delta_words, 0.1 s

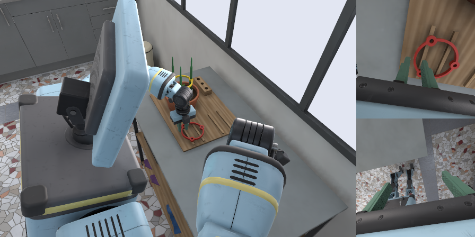R 122 551 275, 0 100 0, 42 0 -91, 110. L 13 916 816, 0 100 0, 90 0 43, 24. Base. Camera 986, -1 72 69, 100 1 0

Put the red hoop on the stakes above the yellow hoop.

R right 0 L right 1 down 22 near 1 tipaway 0 B500500500
